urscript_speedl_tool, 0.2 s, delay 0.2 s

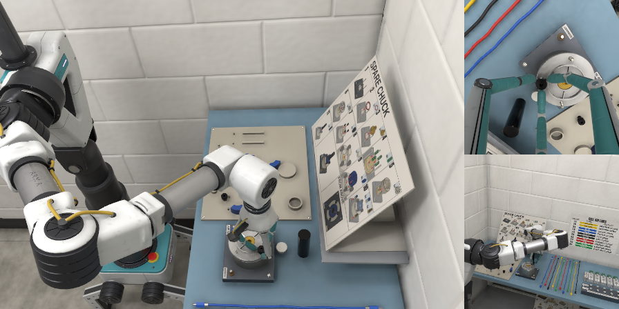R -19 986 519, 0 100 0, -30 0 95, 24, tips 0 -19 200, 16 9 200, -16 9 200. Base. Camera 1073, -7 76 64, 100 9 0

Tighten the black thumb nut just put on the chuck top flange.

speedl(in_tool([0.000, -0.002, 0.001, 0.01, -0.01, -2.25]), a=5)
rq_move(221)
set_thumb([0.000, 0.000, 0.000])
set_index([0.000, 0.000, 0.000])
set_middle([0.000, 0.000, 0.000])
set_base([0.000, 0.000, 0.00])
